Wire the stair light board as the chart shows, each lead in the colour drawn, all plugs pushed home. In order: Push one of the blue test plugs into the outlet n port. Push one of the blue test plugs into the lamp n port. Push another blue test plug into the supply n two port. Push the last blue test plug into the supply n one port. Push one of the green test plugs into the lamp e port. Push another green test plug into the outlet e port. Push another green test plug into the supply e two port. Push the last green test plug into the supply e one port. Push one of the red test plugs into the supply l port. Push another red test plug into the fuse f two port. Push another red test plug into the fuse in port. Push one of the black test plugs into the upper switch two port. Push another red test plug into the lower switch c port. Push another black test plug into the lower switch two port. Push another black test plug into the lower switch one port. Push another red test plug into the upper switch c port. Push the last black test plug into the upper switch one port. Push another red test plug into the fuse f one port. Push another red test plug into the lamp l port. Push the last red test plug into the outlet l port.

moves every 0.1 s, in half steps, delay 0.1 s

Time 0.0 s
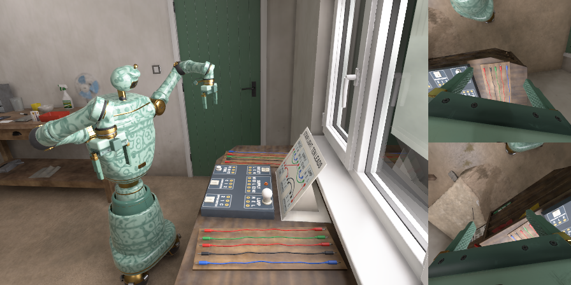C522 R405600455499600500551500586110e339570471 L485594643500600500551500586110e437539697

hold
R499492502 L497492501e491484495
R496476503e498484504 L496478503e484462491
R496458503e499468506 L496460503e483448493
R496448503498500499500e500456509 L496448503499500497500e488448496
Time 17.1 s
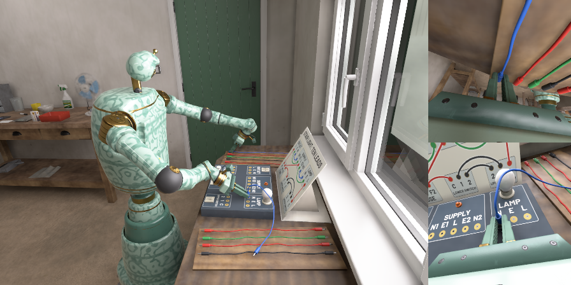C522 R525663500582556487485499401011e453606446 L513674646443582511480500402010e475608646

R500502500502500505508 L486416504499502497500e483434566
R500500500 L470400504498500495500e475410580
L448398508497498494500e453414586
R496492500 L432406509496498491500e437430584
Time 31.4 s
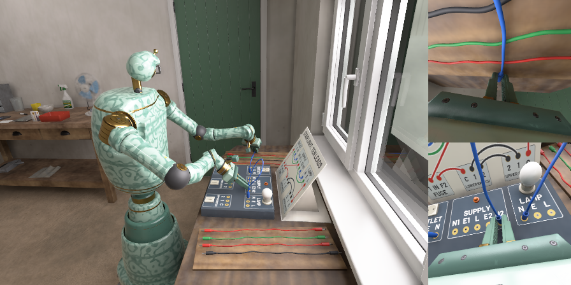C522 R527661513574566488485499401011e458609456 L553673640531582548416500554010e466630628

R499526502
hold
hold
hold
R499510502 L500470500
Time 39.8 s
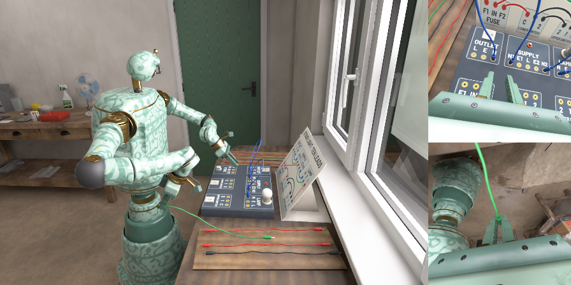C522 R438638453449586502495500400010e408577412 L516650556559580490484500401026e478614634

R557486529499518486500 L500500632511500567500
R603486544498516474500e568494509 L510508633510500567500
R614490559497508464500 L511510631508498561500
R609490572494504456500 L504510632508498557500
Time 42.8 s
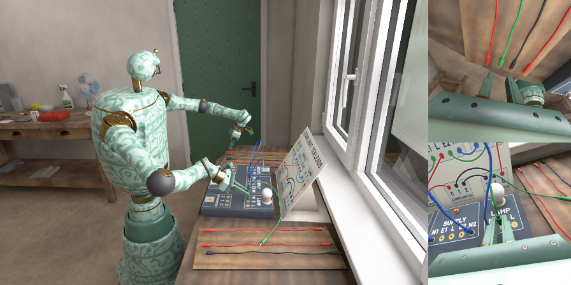C522 R525656493581557488486499401010e448604438 L511659627460591506485500401026e471596659

hold
R496504498499500497500 L496528500504506518500
R496510498 L490556501506510535500
R499518497499500497500 L494564499506508531500
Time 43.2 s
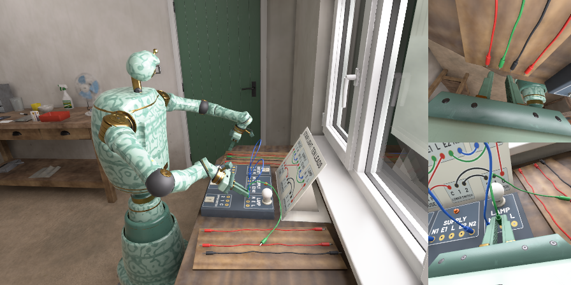C522 R524657493582556487485499401010e448605438 L510663627452588508483500402026e472597657

R500518500 L496552500503504515500
R497514501 L496538500
R496510500 L497526501
R496510500 L500514500
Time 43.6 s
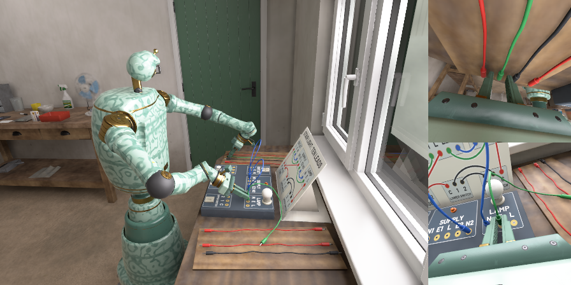C522 R524660492583554487485499401010e447607439 L509673627443582511480500402026e477604647

L501506498
hold
hold
R497518501 L500502500498500499488
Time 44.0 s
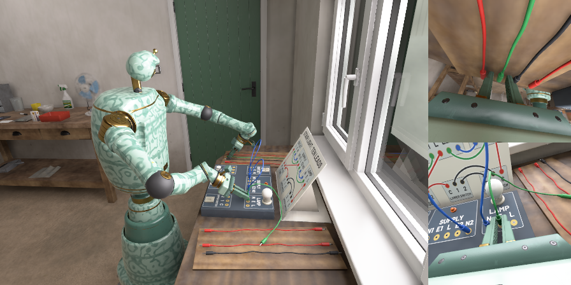C522 R524660492584554487486499401010e447607439 L509674627443581512480500402026e477604646

R497528501 L500500500498500499473
R497526501 L501500498
R498524499
hold
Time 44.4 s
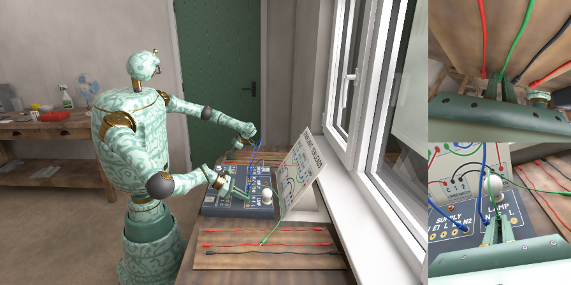C522 R524662492584553487485499401010e447608440 L509674627443582511480500402010e477604646

hold
hold
R496508498 L498474499
R496502498502500505510 L493446501
R497500501502500505509 L485418503501500498500
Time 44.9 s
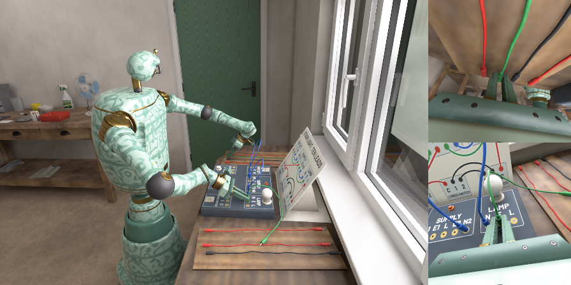C522 R524663492583554487485499401020e447608439 L509669627444582511480500402010e476601649

L470402504500500496500
R499496502 L455398508498500492500
R494494499499500502500 L441408509498500492500
R476476503501500510500 L421426512498500492500
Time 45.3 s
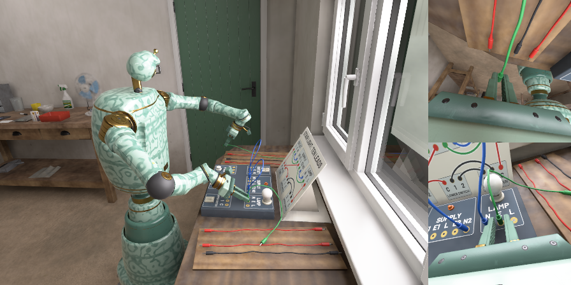C522 R524662492582556487486499401019e447607439 L501649629450586511480500402010e469589663

R455456503507506517500 L404444514498500495500
R445444488524528515500 L393460517497498496500
R447446472542554511506e483496482 L389474517499498497500
R457456458553572503500 L387482516
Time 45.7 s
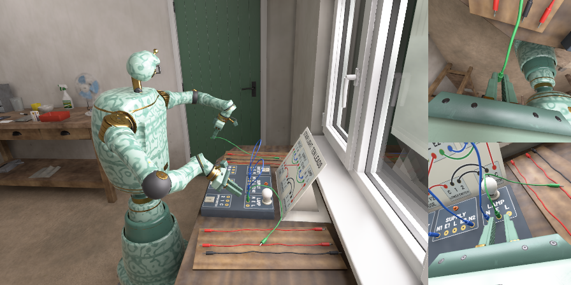C522 R515654491575564484473509404023e445605436 L483641631454588509480500402010e458583674

R468466453554580497500 L387488516
R474474452552584492500 L397492515
R477476454551584486500 L420494509
R482478454548584483500 L484490483499496497500
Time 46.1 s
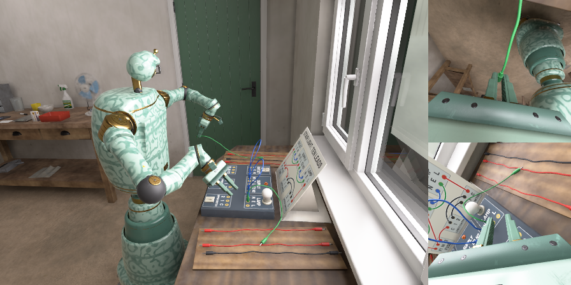C522 R508646481563571469426545450025e440609434 L460638634454588509480500402010e439577684

R484482453546586482500e493516505 L548486453498492492500
R488486455546586482500 L586486426497492485500
R491488457544586478500 L591490408496496478500
R492492459542586477500 L580492393494498465500
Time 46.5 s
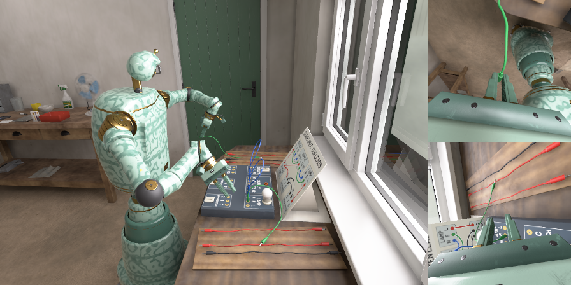C522 R506643473553575460421561508025e438611435 L471636624460592506485500401010e448580680

R498496462540586476500 L572494384492498455500
R509500466538586475500 L570496383492500448500
R519504469537588474500 L576498384491500445500
R527508471535588473500 L584502386490500442500
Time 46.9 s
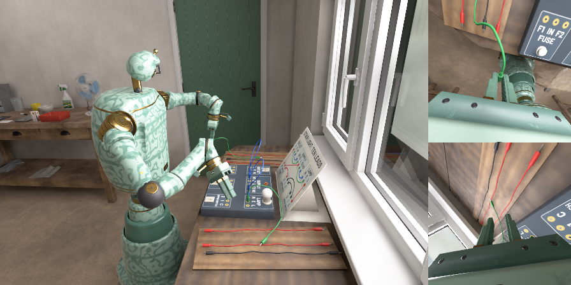C522 R507642465539579453456561566025e439615437 L487635600491600502485501401010e465585668

R531510471531588471500 L589506389489500440500
R538512473530588470500 L592508393489500437500
R540512472527588471500 L594510396489500435500
R545514472525588470500 L601514402489500433500
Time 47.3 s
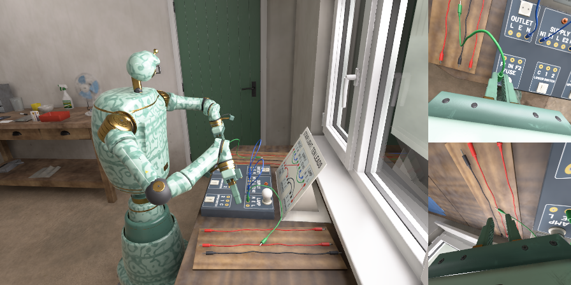C522 R514645459524584451518546587025e444615443 L505637577531595496485500401010e477593653

R545516472523588469500 L605520416488500430500e505568439
R546518473522590468500 L604540450490500431500e486564472
R548520474519590469500 L597558484489502435500e473554499
R551522473516590470500 L571564504492504452500
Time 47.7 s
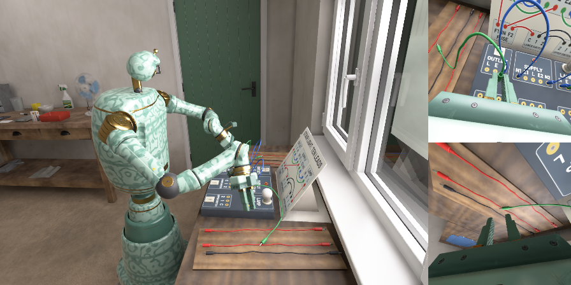C522 R523649453510588453576523561025e451614450 L527643563570570491486500401010e479606640

R550524470513586471500 L541558508495504472500
R541524470512570474500 L517544507498502487500
R530524473508550481500 L503530504
R516520479504528488500 L498518504
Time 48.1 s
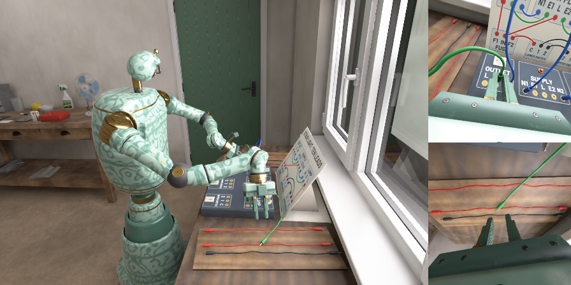C522 R533655447500591459600503507025e461608460 L535655564582556487485499401010e475613641

R507514483 L499510502
R500510487 L499504502
R499506493
R499502497
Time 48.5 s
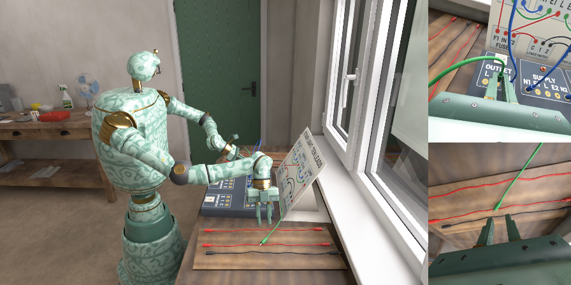C522 R534658444500591460600501502025e461608460 L535656564582556487484499401010e475613641

hold
hold
hold
hold
